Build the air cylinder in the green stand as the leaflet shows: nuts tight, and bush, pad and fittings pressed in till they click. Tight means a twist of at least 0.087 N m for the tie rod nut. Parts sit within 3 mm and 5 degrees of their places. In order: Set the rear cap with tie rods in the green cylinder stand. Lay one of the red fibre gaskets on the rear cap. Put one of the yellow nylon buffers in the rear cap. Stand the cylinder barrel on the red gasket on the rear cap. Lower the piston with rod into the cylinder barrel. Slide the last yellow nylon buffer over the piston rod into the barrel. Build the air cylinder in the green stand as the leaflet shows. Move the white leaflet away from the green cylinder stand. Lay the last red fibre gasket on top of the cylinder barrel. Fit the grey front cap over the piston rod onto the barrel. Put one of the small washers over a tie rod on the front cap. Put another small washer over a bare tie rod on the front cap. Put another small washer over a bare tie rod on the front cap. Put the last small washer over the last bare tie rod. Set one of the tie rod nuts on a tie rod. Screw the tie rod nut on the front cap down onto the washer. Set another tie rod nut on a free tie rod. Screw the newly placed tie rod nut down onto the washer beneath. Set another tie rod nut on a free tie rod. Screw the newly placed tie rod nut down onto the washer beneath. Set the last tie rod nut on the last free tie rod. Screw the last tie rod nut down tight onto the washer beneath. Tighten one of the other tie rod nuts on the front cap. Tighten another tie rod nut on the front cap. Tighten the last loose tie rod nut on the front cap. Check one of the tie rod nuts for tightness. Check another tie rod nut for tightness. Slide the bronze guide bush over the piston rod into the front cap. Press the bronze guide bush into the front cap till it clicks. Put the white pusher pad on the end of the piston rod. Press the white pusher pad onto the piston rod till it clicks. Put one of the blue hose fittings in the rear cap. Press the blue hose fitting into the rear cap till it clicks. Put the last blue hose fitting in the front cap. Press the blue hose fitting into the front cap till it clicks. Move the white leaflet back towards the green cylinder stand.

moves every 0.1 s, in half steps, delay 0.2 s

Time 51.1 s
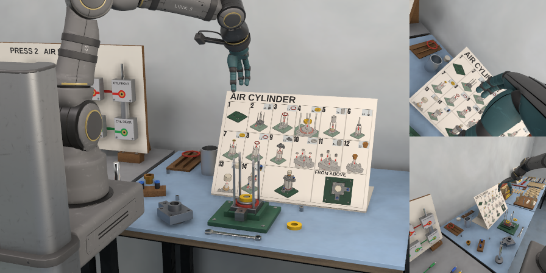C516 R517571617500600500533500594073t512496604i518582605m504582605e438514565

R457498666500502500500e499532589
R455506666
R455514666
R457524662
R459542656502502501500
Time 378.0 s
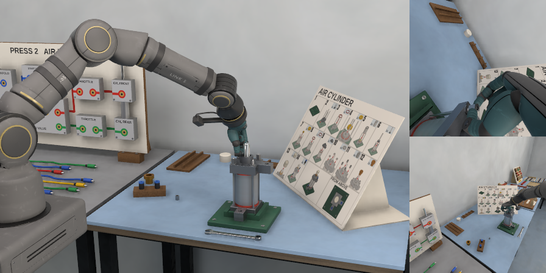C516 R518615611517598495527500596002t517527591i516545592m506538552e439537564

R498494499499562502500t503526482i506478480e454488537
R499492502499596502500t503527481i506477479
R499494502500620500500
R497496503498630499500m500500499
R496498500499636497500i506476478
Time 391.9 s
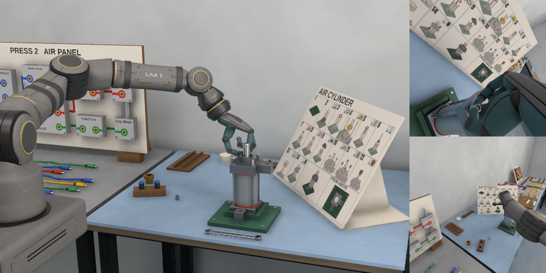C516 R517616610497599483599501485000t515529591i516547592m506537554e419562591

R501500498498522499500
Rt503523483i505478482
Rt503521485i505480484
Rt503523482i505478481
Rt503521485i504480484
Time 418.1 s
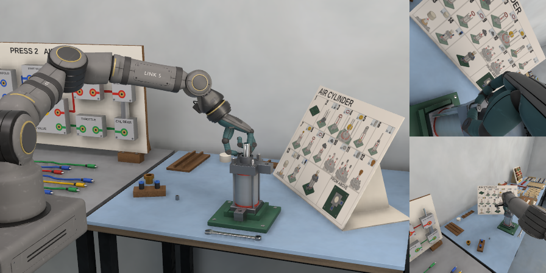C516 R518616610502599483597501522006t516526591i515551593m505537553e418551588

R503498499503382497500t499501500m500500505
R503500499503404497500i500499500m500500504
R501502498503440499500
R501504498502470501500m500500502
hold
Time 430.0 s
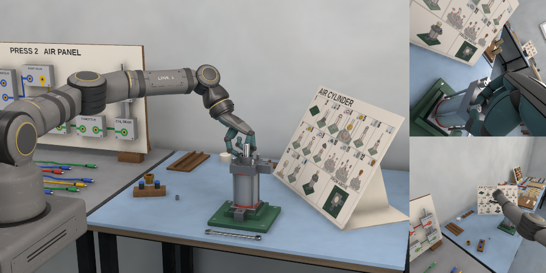C516 R517616610492598485587500452001t514529591i516546592m506538552e428568589

R500500500500458500500t500498500i499502500
R498500499500460500500t500498500i499502500
Rt500496500i499506500m500499501e476492509
Rt501496499i499507499m500498505
Rt501499499i499505499m500498506
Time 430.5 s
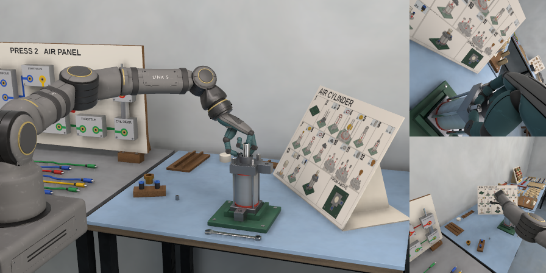C516 R517616610494598483594500465005t513526591i515548592m506538553e423565591

Rt501501500i500501500m500499506
R500498500m500500505
R502484501
R502466501
R502450501m500500501
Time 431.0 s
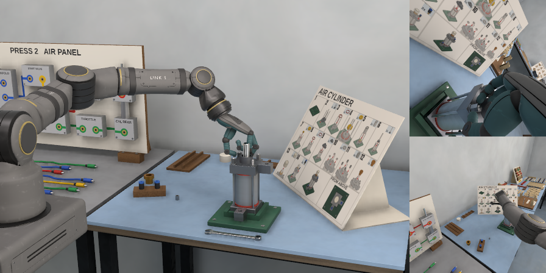C516 R517617609495598483596500471008t514524591i515554592m506536560e422565591

R497446501500498500500
R487456505502486501500
R472470514507470499500
R454490526512450498500
R441506531515438500500
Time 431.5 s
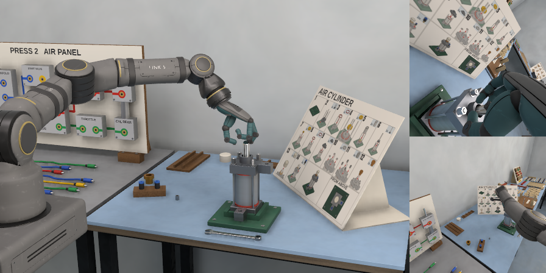C516 R517608610495598483596500473008t514525591i515554592m506536562e421561590

R436522533515432500500
R436528531514432502500e458418467
R439532530514436504500e481422457
R444532530513440506500
R449534528511444505500
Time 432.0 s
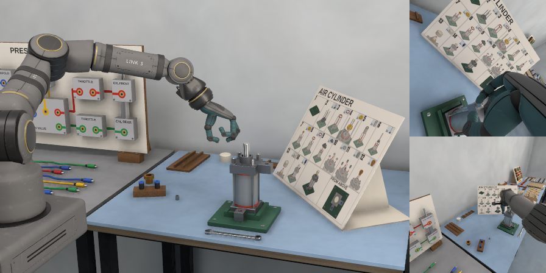C516 R505609616501600493599500516008t514525591i515554592m506536562e407546588

R454532526511446505500
R457532523508450506500
R459532524510452507500
R459534524508454506500
R459536524508454508500
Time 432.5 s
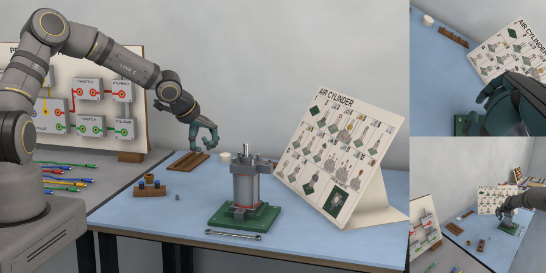C516 R494617623499600501583501555008t514525591i515554592m506536562e412532576

R454546526507448509500
R451558529508442512500
R447576532510438513500e558540507
R446592534508438512500
R456592527507450509500
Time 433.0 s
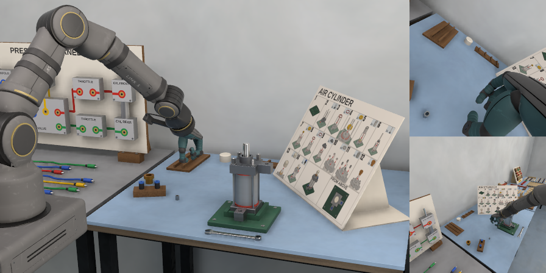C516 R484626628491600505558501581008t514525591i515554592m506536562e424530569

R473580517504468506500
R489550506
hold
hold
R500500500
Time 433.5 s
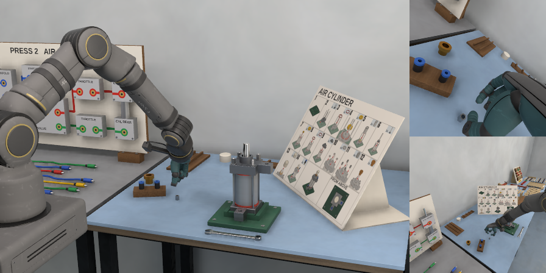C516 R475643633483598505529500596008t514525591i515554592m506536562e433542573

hold
R500502500t500498500i500502500
R502522501500496500500t500497500i500503500
R502544501500492500500
R502554501
R502548501
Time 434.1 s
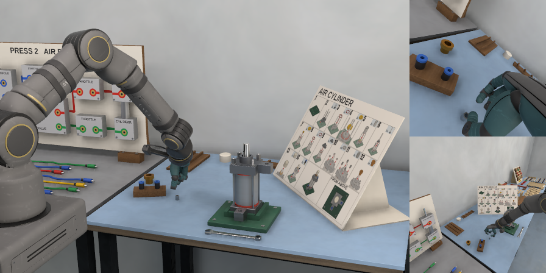C516 R475644633483598505529500596009t514524591i515555592m506536562e434543574

R502528501
hold
hold
hold
Rt500503500i500497500
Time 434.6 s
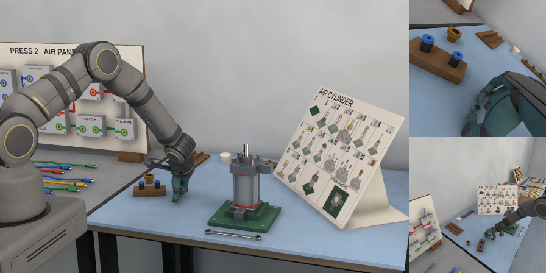C516 R475653633483598504525500597012t514522591i515557592m506536562e438549575

Rt500505500i500495500
Ri500495500
Ri500495500
Ri501495500
R500500500t501501500i501494500
Rt501502500i501494500
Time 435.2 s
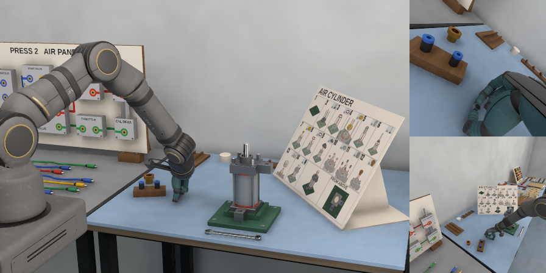C516 R475653633483598504525500597004t514527591i515551592m506536562e438549575

Rt500503500i500497500
Rt500501498i500498498
Rt500504497i501495496m500500498
Rt501507496i502493495m500500497
hold
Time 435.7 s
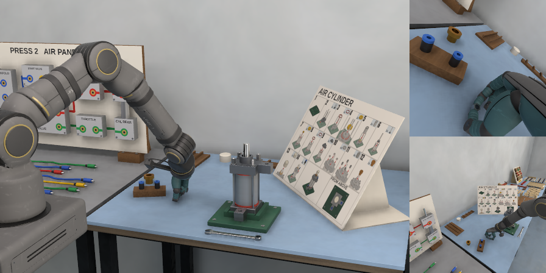C516 R475653633483598504525500597002t515527591i515547592m506536562e438549575

Rt501508497i501492496m500500497
Rm500500497
hold
Rm500500497
R500498500
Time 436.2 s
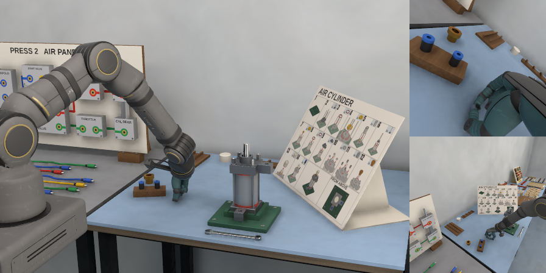C516 R475654633483598504525500597001t515528590i515546592m506536558e438549575

R500486500
R500468500m500501498
R500444500
R500424500
R500400500
R500380500
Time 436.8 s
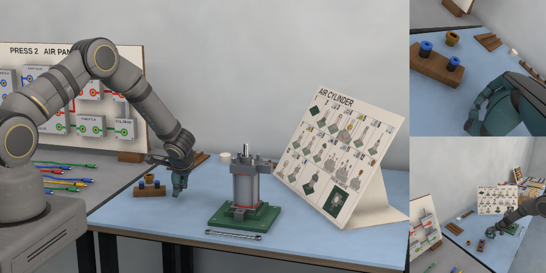C516 R475649633483598504525500597001t515528590i515546592m506537554e436546575

R500366500
R500362500
R501362498
R500362500
R502362501e459462474
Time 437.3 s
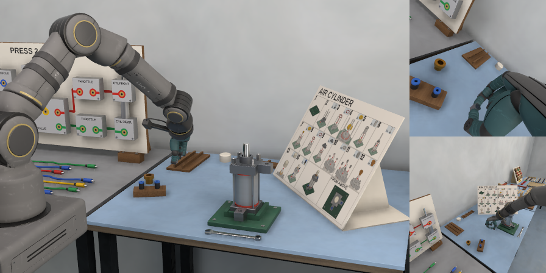C516 R475627633483599504525500597002t515528590i516546592m506537553e428532569

R505364498
R526376481
R550394459
R579424438
R595448425
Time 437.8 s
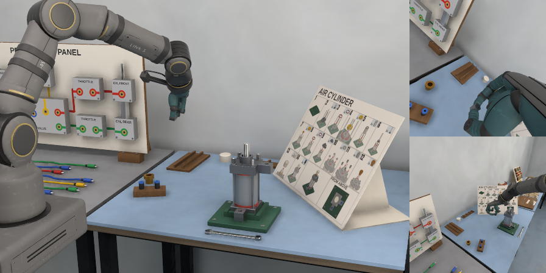C516 R476597633483598504525500597001t515528590i516546592m506537553e420524563

R605472419
R608484416500502500500
R609496414
R608506416
R606518415500502500500
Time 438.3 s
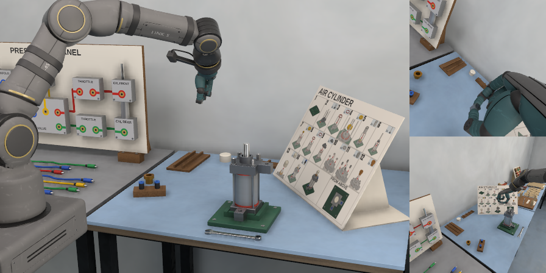C516 R496583617483598504526500597001t515528590i516546592m506537553e429527560

R603532418
R592554428500502500500
R575578441500502500500
R548600464
R523610482e524542504
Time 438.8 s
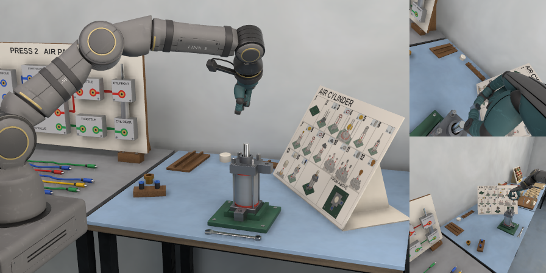C516 R518588600483598504527500596001t515528590i516546592m506537553e446539555

R504602495
R498582499
R497550501
hold
hold
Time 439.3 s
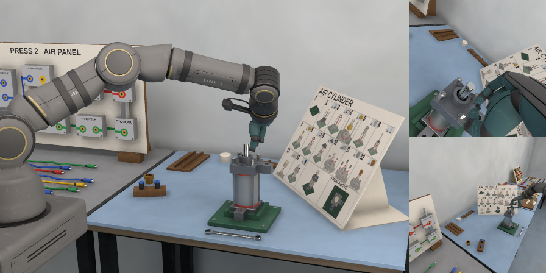C516 R525607595483598505527500596001t515528590i516546592m506537553e452549555

hold
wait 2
R501500503
hold
R501502503
hold
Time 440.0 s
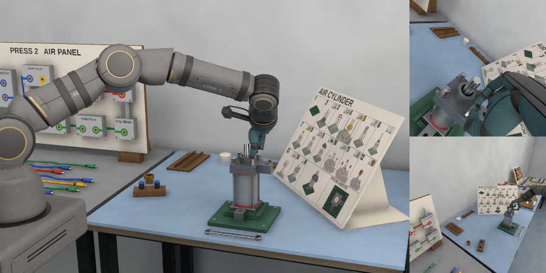C516 R525612595483598505528500596001t515528590i516546592m506537553e453550555

R501502503
R501502503
R500504500
R500504500
R500506500
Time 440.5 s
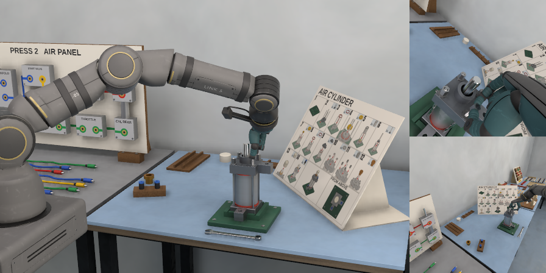C516 R525612595483598505528500596001t515528590i516546592m506537553e453550555

R499508502
R500512500
R500512500
R500512500
R500512500
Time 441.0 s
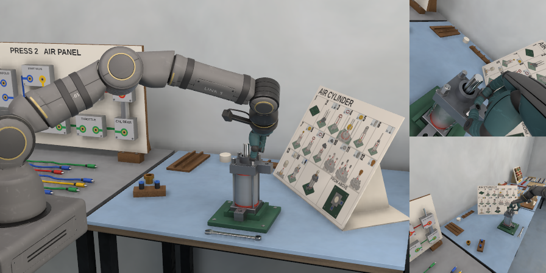C516 R525614595483598505528500596001t515528590i516546592m506537553e453551555

hold
hold
hold
R499502497500512500500t501514493i503486491
R496500494500530500500t503522486i505480484m500500501
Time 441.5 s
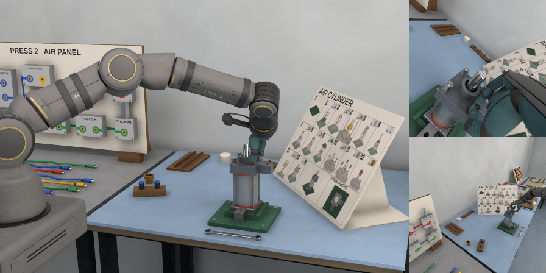C516 R525616595483598505527500596002t515528590i516546592m506537553e453551555

R497498492500564500500t504526482i506477479
R499498493500596500500i506476479m500501500
R500494496498622499500t504526481i506476478e413424545
R499492497497636501500m500500499
R498492499497636501500
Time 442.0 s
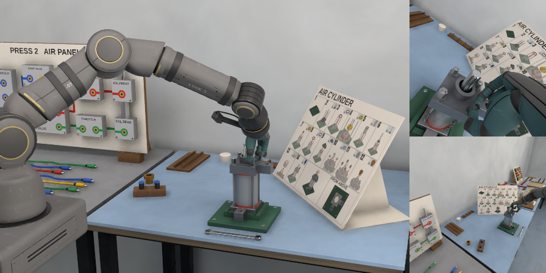C516 R525616595486598511562500578001t515528591i516546592m506538554e447542558

R497492501500630500500
R497494503501624498500
R497498503499620497500
R496498505500602496500e435618607
R497500503498578495500
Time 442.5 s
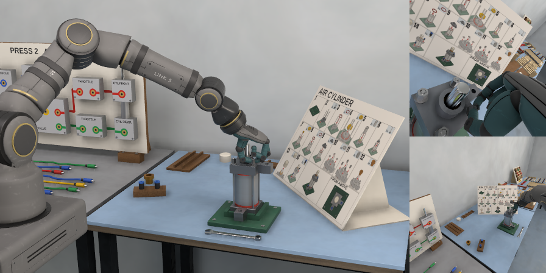C516 R525615594498598517600502502001t515528591i516546593m506538553e428539575

R497502503499548497500
hold
R499502502
R499502502500502500500
hold
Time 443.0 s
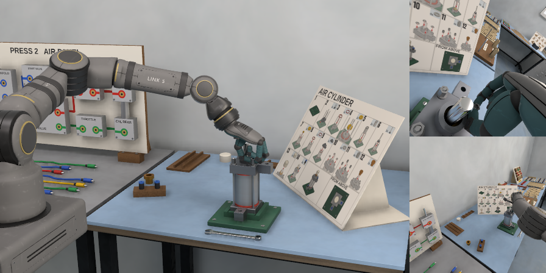C516 R524615594509598515587500450001t515529591i516546593m506538553e419557590

hold
R501500503500496500500t503524483i505477479
R500500504499488502500t501512493i502488492
R502496505499460502500t500499500i500499500
R504492506501428503500i500501500
R505492504501400503500t500498500i499502500
R506494502502382501500t501498500i500502500e578388375
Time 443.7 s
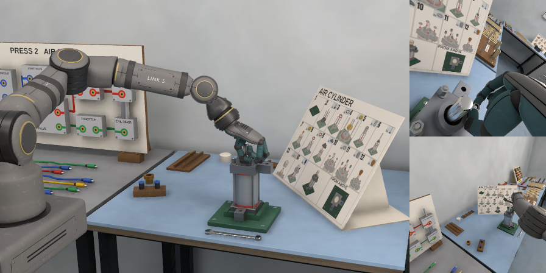C516 R524615594508599515590500456001t515528591i516546593m506538553e420555589

R504496500501372498500t500496499i499503499
R503498497502364496500t500495499i499507498m500499504
R503500499503362497500i499505498m500499506
R500502500503364499500t500501500i500503500m500499507
R499504502502382501500m499500505
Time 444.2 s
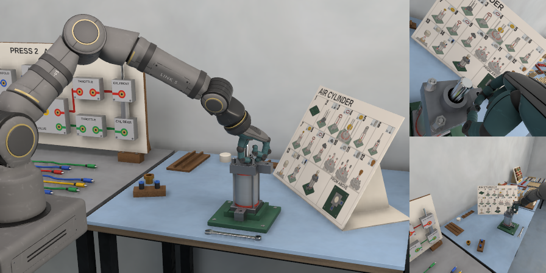C516 R525615595493599515593501538008t515524591i515551592m506537554e435535566

R499506502501404503500m499500504
R497506501501440503500
R498504499t500501500
R498500499500492500500
hold
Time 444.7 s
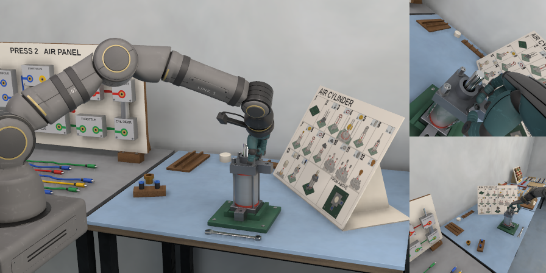C516 R525616595484599506536500593008t515525591i515554592m505536562e452547555

hold
R499500502500498500500t500504500i500494500
R501500503500494500500
R501500503500492500500i501494500
Rt500497499i501494499
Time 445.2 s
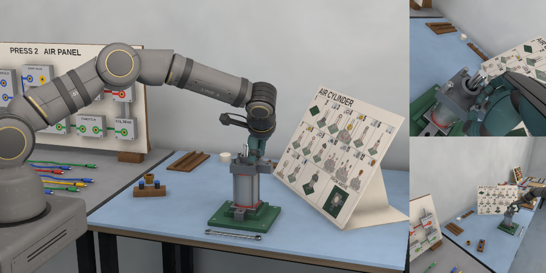C516 R524616595484599505532500595005t515527591i515552592m505536562e452548555

R499500502t500502498i501495497
R497500501500502500500t502513492i503486490m500500498
R499500497500512500500t503523485i505480483m500500497
R497498497500526500500t503521487i505481485
R498498495500560500500t503522486i505480484m500500497e456444522
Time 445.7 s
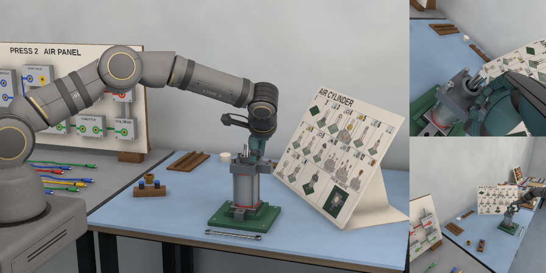C516 R525616595484599505529500596002t515528590i515547591m505536561e453550555

R498496495500594500500t503523483i506478481
R499492497500624500500m500500497
R500490500499636502500
R498490504499636502500m500500497
R498490504498632499500e403522615
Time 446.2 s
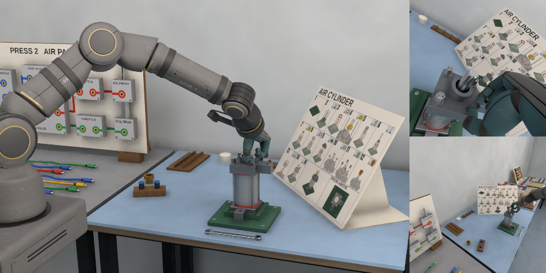C516 R525616594489598513577500564000t517529590i515547592m505536557e443539559

R497494503499628497500e402570636
R494496504499622497500m500501498
R496496505500602496500
R497500503500576496500
R497500501499546497500
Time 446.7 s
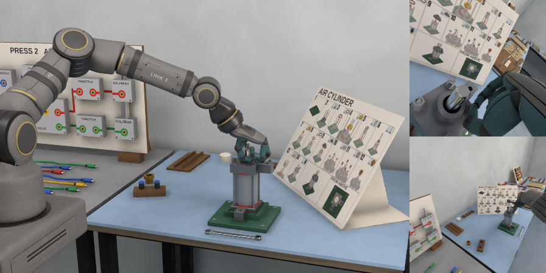C516 R525616594501599517599502483000t517529590i515547592m505537554e424544581

hold
R501500503
hold
hold
R501500503500496500500t500520486i505480484
